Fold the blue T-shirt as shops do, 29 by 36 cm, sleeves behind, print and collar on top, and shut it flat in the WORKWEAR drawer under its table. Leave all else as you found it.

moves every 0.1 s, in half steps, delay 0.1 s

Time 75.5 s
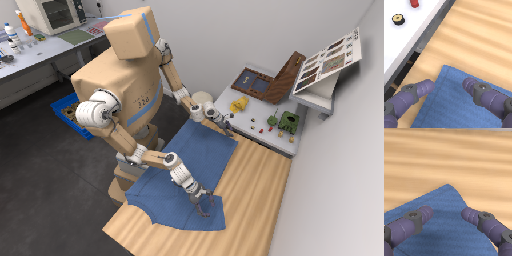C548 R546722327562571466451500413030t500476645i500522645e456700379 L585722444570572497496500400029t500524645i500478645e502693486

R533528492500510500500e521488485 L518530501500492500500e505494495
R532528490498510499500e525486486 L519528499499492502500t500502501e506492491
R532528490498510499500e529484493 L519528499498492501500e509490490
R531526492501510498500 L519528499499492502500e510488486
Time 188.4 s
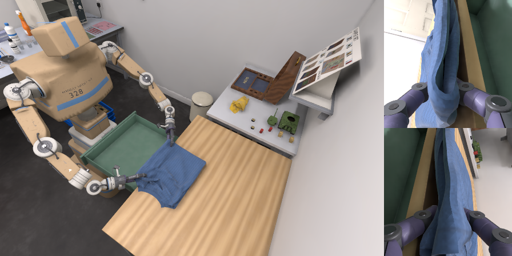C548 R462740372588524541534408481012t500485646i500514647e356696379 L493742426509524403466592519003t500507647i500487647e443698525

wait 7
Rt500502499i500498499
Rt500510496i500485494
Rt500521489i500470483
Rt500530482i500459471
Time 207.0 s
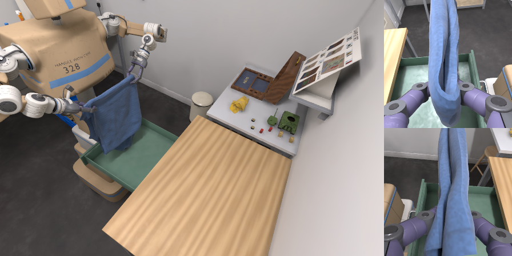C548 R403663416542561567587494450003t500489645i500508644e326641352 L434662470463561430414505550003t500507647i500488646e462639569

hold
hold
R504490499 L504490499
R510482494 L510482494
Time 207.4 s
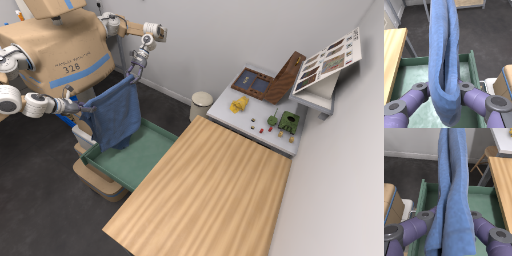C548 R402663416543561567587494450003t500489645i500508644e326641352 L434662470463561430414505550003t500507647i500488646e462639570

R517472490e522482496 L519472491
R525466486499500498500e522472494 L525466486499500498500
R529464483e527466493 L529466483
R532466482e528468495 L531468484
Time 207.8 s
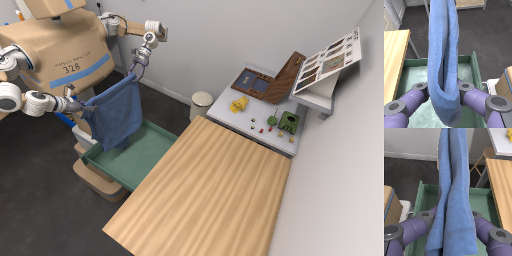C548 R406658414543561567587494450003t500489645i500508644e330637351 L438658468463561430414506550003t500507647i500488646e463637567

R532468480e532474498 L532470482498500499500
R534472480499500498500e534474499 L534472480499498498500
R535476478e529474500 L534478480499498498500e510476478
R537480477499502498500e531476502 L537480479e511468482
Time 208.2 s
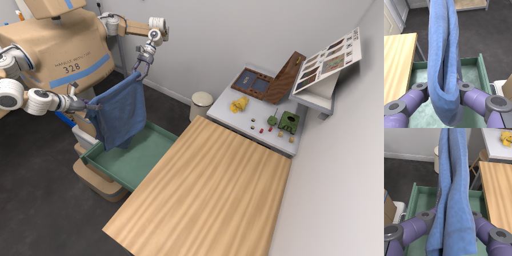C548 R414652410543561567587493451003t500489645i500509644e336631351 L445652464464561429414507550003t500507647i500488646e466633562

R537482477499502498500e533476501 L539482478499500498500
R539484478e530474504 L539484478
R539486478499500498500e530472504 L539486478499498498500
R539488478e529474506 L537488477e505476472
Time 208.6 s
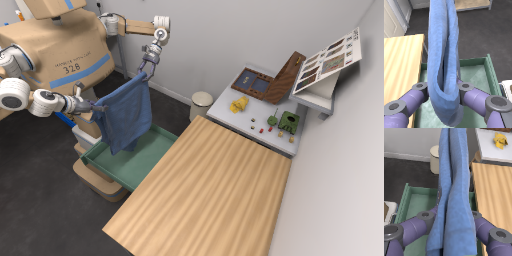C548 R423649405544561566586491451003t500489645i500509644e342626351 L454649459465561429414509550003t500507647i500488646e467628557

R539488478499502498500e529474506 L539488478499500498500e503472474
R540490476499502498500e533476509 L539490478e504472472
R538492475 L539492478499498498500
R537492477 L539492478
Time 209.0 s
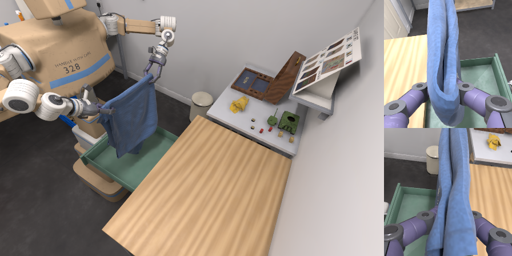C548 R432647400545560566586490451003t500489645i500509644e348621352 L463647454465561428414510550003t500507647i500488646e469623552

R532494482499500498500e528472512 L534494480
R526494487 L525496486498500499500
R515494490 L515496490
R510496494498502499500 L510496494
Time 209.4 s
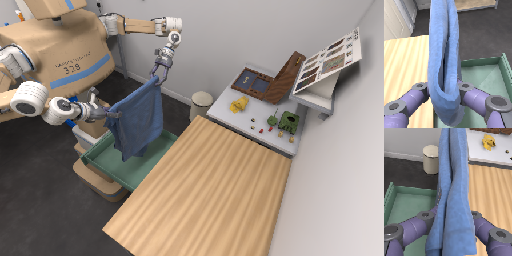C548 R439646395545560566586488451003t500489645i500509644e353616355 L470646449466560428414511550003t500507647i500488646e469620546

L504496499
hold
hold
hold
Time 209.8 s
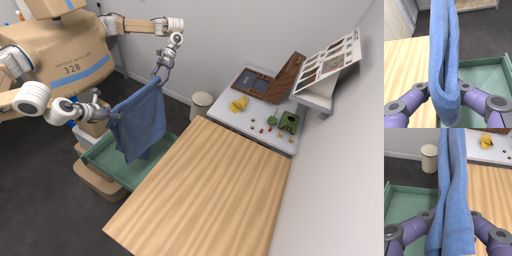C548 R441646394546561565586488451003t500489645i500509644e355615355 L472646448466560428414512550003t500507647i500488646e469619545

hold
hold
hold
R495498503
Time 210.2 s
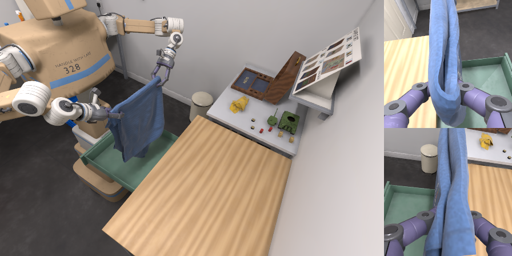C548 R441646394546561565586488450003t500489645i500509644e355615355 L472646448466560428414512550003t500507647i500488646e469619545

hold
hold
R497496503
hold
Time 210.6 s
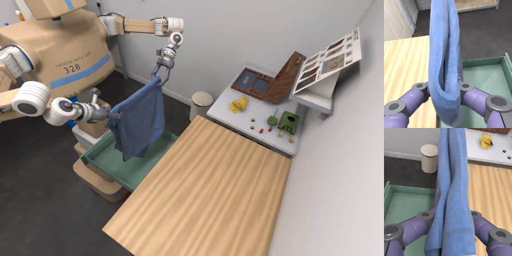C548 R441646394546561565586488450003t500489645i500509644e354615355 L472646448466560428414512550003t500507647i500488646e469619545

hold
hold
hold
hold
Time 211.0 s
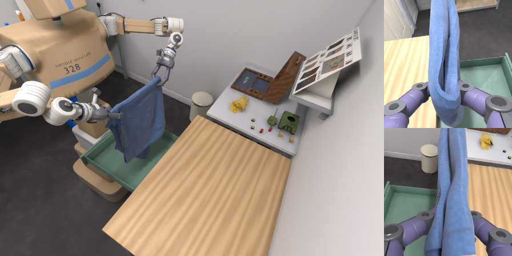C548 R441646394546561565586488450003t500489645i500509644e354615355 L472646448466560428414512550003t500507647i500488646e469619545

hold
hold
hold
hold
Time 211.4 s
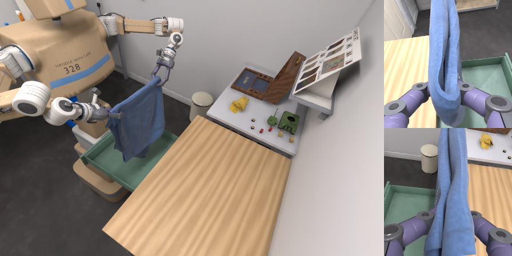C548 R441646394546561565586488450003t500489645i500509644e354615355 L472646448466560428414512550003t500507647i500488646e469619545

hold
hold
hold
hold
hold
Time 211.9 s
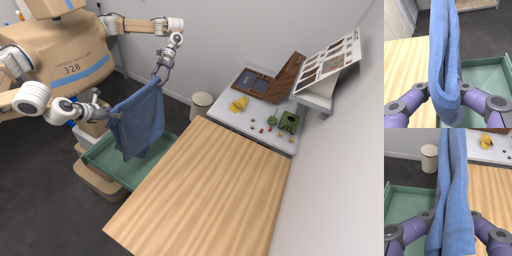C548 R441646394546561565586488450003t500489645i500509644e354615355 L472646448466560428414512550003t500507647i500488646e469619545

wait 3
R490502506 L490502506
R482506512502500501500 L482506512
R470514519501500502500 L470512519502500501500
R463518523501500502500 L463518523501500502500
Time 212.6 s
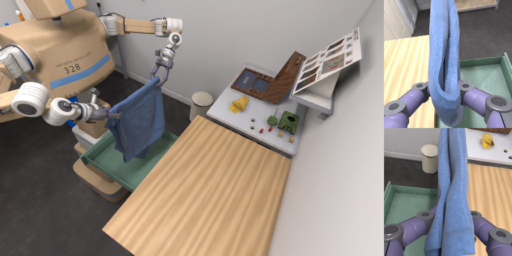C548 R439648396546560565586488450003t500489645i500509644e353617354 L470648450467560428414512550003t500507647i500488646e469620546

R460522524501500502500 L460522524
R460524524503500503500 L462524525501500502500
R460524524 L460524524503500505500
R461524522501498502500 L460524524
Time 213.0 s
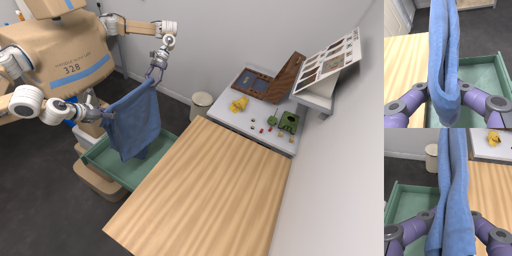C548 R431653400545561566586490450003t500489645i500509644e346622352 L462653454466561428414510549003t500507647i500488646e468626553

R461524522501498502500 L462524525
R460524524503500503500 L462526525501500502500
R462526525503500503500 L462526525
R463526523 L463526523501500504500
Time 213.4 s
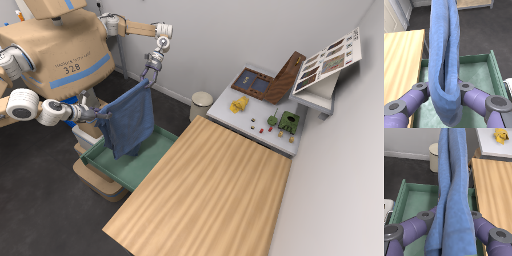C548 R423658405544561566586492450003t500489645i500509644e339627351 L454659459465561429413508549003t500507647i500488646e467631558

R463528521501500502500 L463528523501502504500
R463528521501500502500 L463530523503502503500e492510523
R465530522501500502500 L465528522e492508521
R465530522501500502500 L467530522501500502500
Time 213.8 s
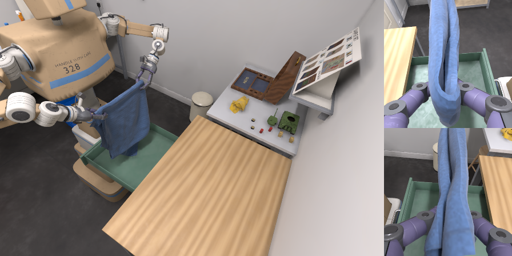C548 R416665409543561567586494450003t500489645i500509644e333630350 L447665463464561430413506550003t500507647i500488646e465635564

R465530522 L467532522
R465530522501500502500 L467532522501500502500
R466532520501500502500 L465532522501500502500
R466532520501500502500 L465532522501500502500
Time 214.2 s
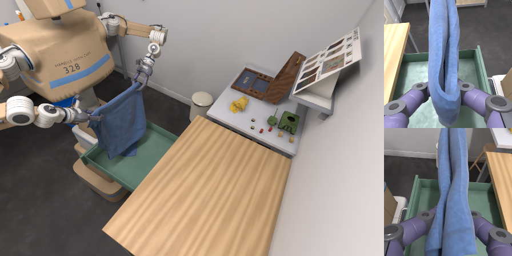C548 R409672413542561567586496450003t500489645i500508644e327633350 L440672467463561430413504550003t500507647i500488646e462639569

R468532520501500502500 L468532520501500502500
R468534520 L468532520
R468532518501500502500 L469532521501500502500
R468534520 L469534521
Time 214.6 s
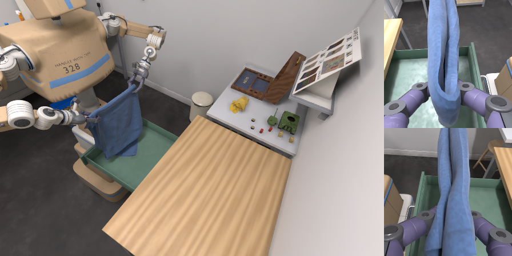C548 R402679417541561568586497450003t500489645i500508644e322635351 L434679471462561430413503550003t500507647i500488646e459642573

R468534520501500502500 L469536521501500502500
R468534518 L470534519
R471536517501500502500 L470536519501500502500
R473538515501500502500 L470536519501500502500
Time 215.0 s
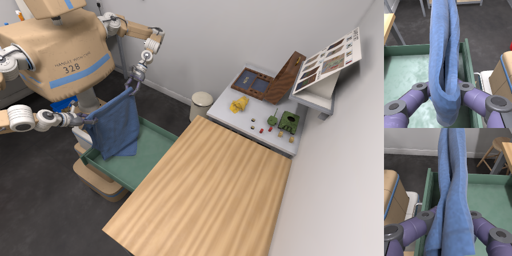C548 R396687420541561568586499450003t500489645i500508644e317637351 L427687474461561431413501550003t500507647i500488646e456646577

R473538515 L472538517501500502500
R473540515501500502500e491508504 L475540516501500502500
R475540516 L477540516501500502500
R477540515501500502500 L477542516501500502500
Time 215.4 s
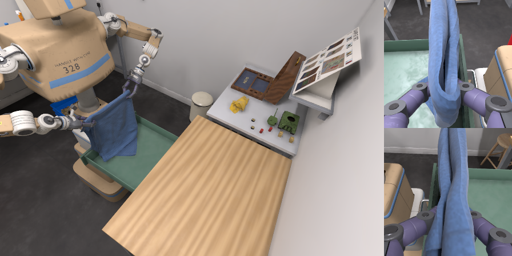C548 R391696423539561569587501450003t500489645i500508644e314640352 L422696477460561431413499550003t500507647i500488646e453649580

R477542515501500502500 L477542515501500502500
R478542513501500502500 L480542513501500502500
R483534510501500502500 L485536510501500502500
R488528507501500502500 L488528507501500502500
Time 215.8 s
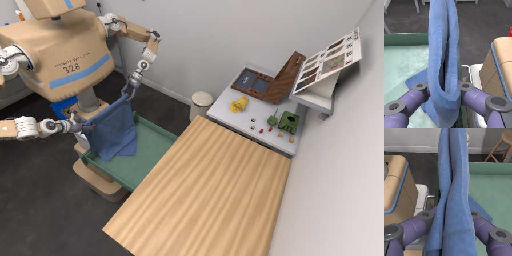C548 R386705426538561570587502450003t500489645i500508644e313643354 L418705480459561432413497550003t500507647i500488646e449653582

R493520504 L492518506
R493512502 L495512505
L497506503
R498500501
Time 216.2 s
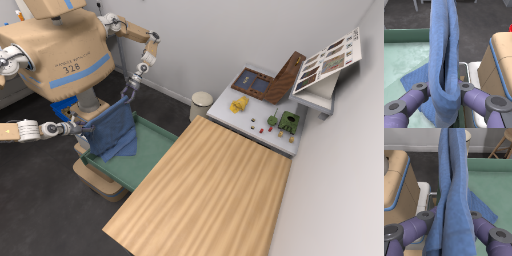C548 R385709427538561570587503450003t500489645i500508644e312645354 L416709480458561432414497550003t500507647i500488646e448656582

hold
hold
hold
hold
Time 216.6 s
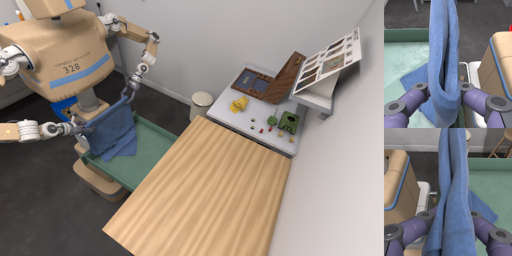C548 R385709427538561570587503450003t500489645i500508644e312645355 L416709480458561432413497550003t500507647i500488646e448656582

hold
R500496500
hold
hold
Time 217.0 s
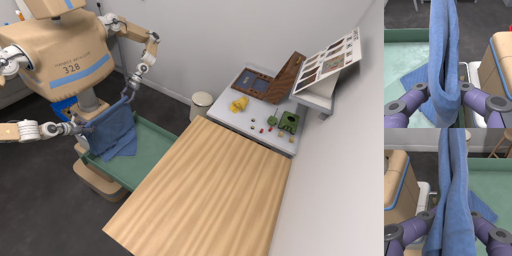C548 R385709426538561570587503450003t500489645i500508644e312645355 L416709480458561432413497550003t500507647i500488646e448656582

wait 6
R505498497501500502500 L505498497501500502500
R512498493503500505500 L512498493503500505500
R522498487505500505500 L522498487505500505500
R530500481504500507500 L529500483504500507500
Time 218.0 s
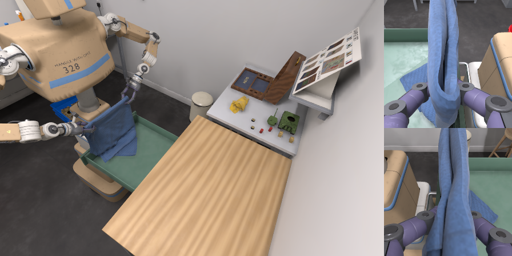C548 R387709426537561570587505450003t500489645i500508644e314646354 L418709480457561433414495550003t500507647i500488646e448656581

R532502480504500507500 L532500480504500507500
R535502478504500507500 L534502480504500507500
R532502480504500507500 L534504482504500507500
R532504482504500507500 L532506482504500507500
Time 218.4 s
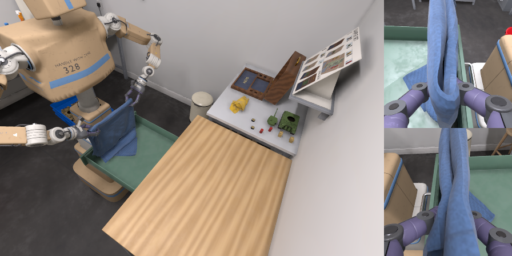C548 R393710422534560572586511451003t500489645i500508644e320648354 L425710476454560435414489550003t500507647i500488646e451657575

R529512483502500507500 L530510481505498505500
R528518483 L528516483
R528520483501502502500 L527522485503500503500
R525522484501502504500 L524524488503500505500
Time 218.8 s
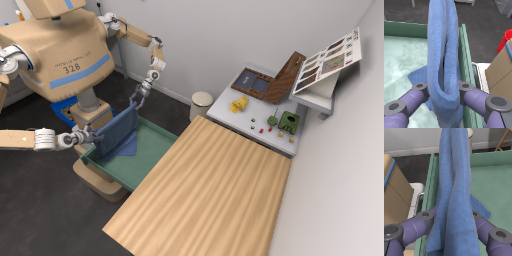C548 R400713418531560574586516451003t500489645i500508644e328650355 L431713472452560436414484549003t500507647i500488646e454658569

R525524486501500504500 L525524486
R522526487501500504500 L524524488501500502500
R523526485501500502500 L524526488503500503500
R525524486503502503500 L523526485503500503500
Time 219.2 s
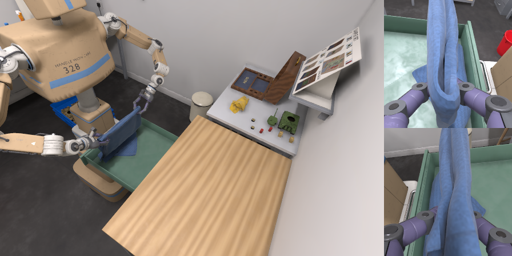C548 R406718415529560574585519451003t500489645i500508644e334653357 L437718469450559437415481549003t500507647i500488646e455660563

R523524485 L523524485
R523524485501500502500 L524524488501498502500
R525524486 L524524488
R525524486499500502500 L525524486501500502500
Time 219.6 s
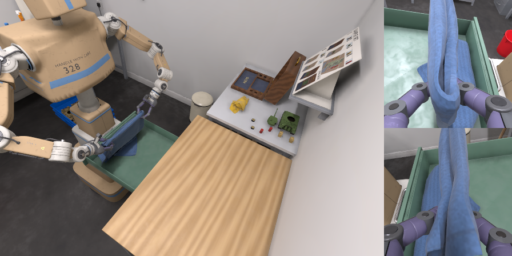C548 R411724411528559576585522451003t500489645i500508644e342655359 L442724466449559438415478549003t500507647i500488646e456661556

R523524485499500504500 L523524485
R522524487 L523524485502500501500
R520520489499502502500 L517522490504498501500
R513516491 L515516492
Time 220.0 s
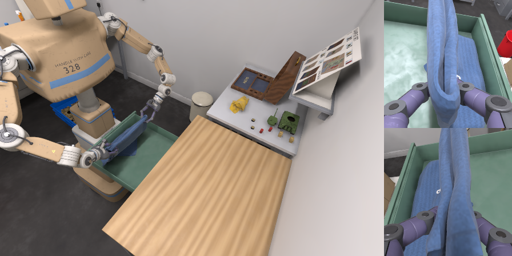C548 R417730408527559576585523452003t500489645i500508644e351656363 L448730462448559438416477549003t500507647i500488646e457661547

R508510494 L509510496
R505506497500500500500 L507504498500500500500
hold
hold
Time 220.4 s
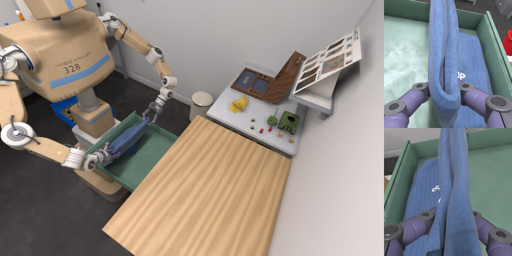C548 R419733407527559576584524451003t500489645i500508644e355657366 L450733461448559439416476548003t500507647i500488646e457661541

hold
hold
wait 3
R497496503502500501500
hold
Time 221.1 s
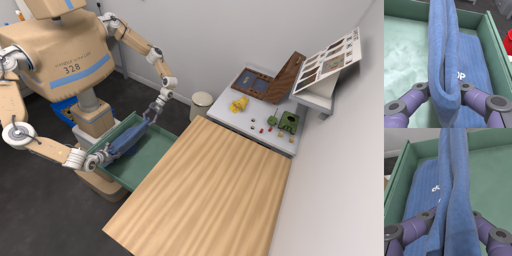C548 R419733407527559576584524452003t500489645i500508644e356657366 L451733461448559439416476548003t500507647i500488646e457661541

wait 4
R498494501
R498486501498500499500 L498486501
R496474501497500497500 L498472501499500498500
R495456503496500493500e473480476 L497456503496500493500e510484532
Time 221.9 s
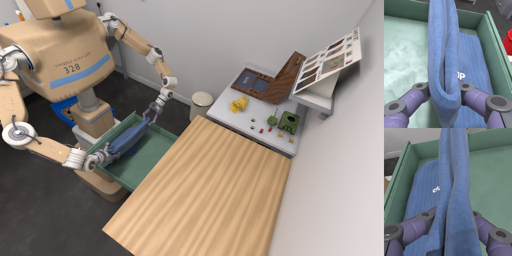C548 R419733407527559576584524452003t500489645i500508644e355657366 L451733461448559439416476548003t500507647i500488646e457661542

R495440503496500493500 L495442503494500492500
R497432503496500491500 L497434503494500492500
R498436501496500491500 L497436503494500492500
R498434499496500491500 L498434501494500492500
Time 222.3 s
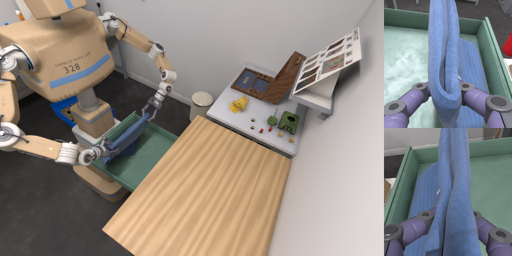C548 R419722407530560574585518451003t500489645i500508644e348652360 L450722461451560437415482549003t500507647i500488646e459658550

R498434501496500493500 L498434501494500492500
R498436501496500493500 L498436501496500493500
R498436501496500493500 L499434502496500493500
R502436501496500493500 L502436501495502495500
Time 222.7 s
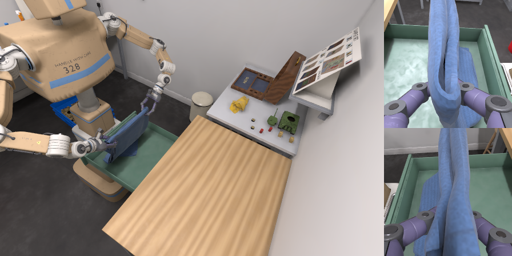C548 R419709407534561572586511450003t500489645i500508644e342648356 L450709461455561434413490549003t500507647i500488646e460654556

R505434497498500493500 L505434497495502495500
R508438494497500495500 L507438496497500497500
R510438494497500495500 L510438494497500497500
R512438493497500495500 L515438492497500495500
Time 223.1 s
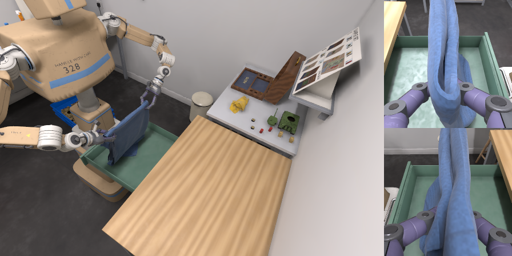C548 R420697406537561570586505450003t500489645i500508644e340643354 L452697460458561433413495550003t500507647i500488646e462650558

R515440492499500496500 L515440492497500495500e515466492
R517440490499498496500e516468496 L515440490497500495500
R517438490497498495500 L517438490495500495500
R517440490498500493500 L519440491495500495500
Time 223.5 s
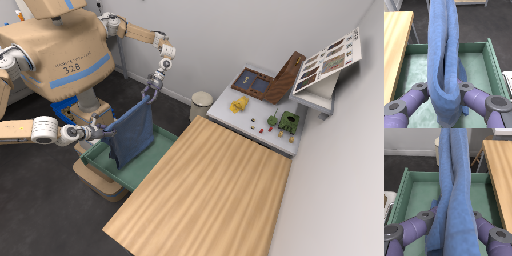C548 R424684404539561569587501450003t500489645i500508644e341638353 L455684458460561432413499550003t500507647i500488646e464643558

R519440491498500493500 L519442491497500495500
R520440489497500495500 L520440489497500495500
R522440487497500495500 L520442487497500495500
R525444486497500495500 L525442486497500497500
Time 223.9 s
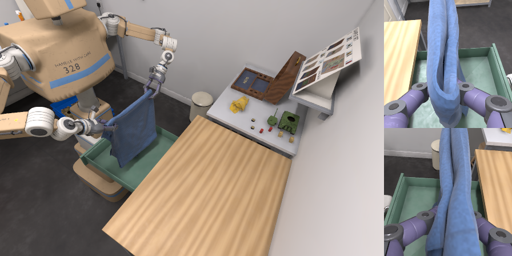C548 R428672402541561568587497450003t500489645i500508644e344632352 L460672456463561430413503550003t500507647i500488646e466637555

R525444484497500495500 L526444487497500497500
R527446485497500495500 L527444485497500495500
R527448485497500495500 L528448483498500493500
R530450481497502497500 L530450481497500495500
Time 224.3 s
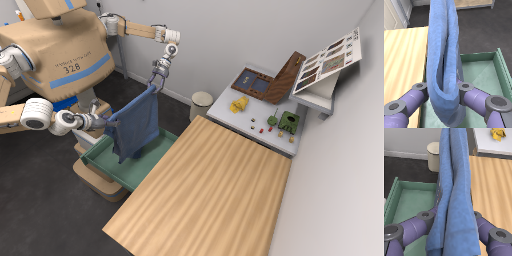C548 R434661398543560567587493451003t500489645i500508644e349626353 L466661452464561429413507550003t500507647i500488647e468630550

R532452480497502495500 L532454482497500495500
R529462483497500495500 L529462483
R522472487497500497500 L523472485499500498500e501462473
R517480490 L517480490499500498500e501468482
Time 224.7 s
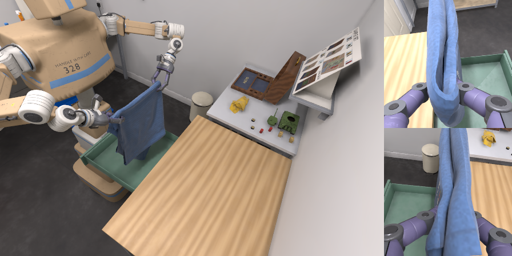C548 R441652394545560566586489451003t500489645i500508644e355619355 L473652448466561428414510550003t500507647i500488647e469623544

R512488495 L512488495499498498500e499482487
R504494499 Le502490494
hold
L497496503
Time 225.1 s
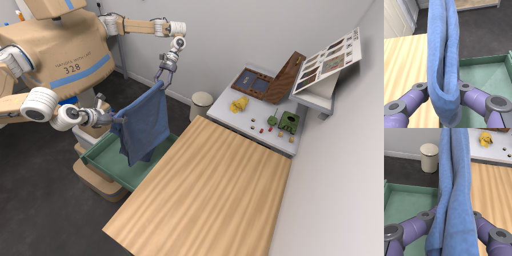C548 R445650392546561565586488451003t500489645i500508644e359616357 L476650446467561428414512549003t500507647i500488647e469618542

hold
hold
hold
hold
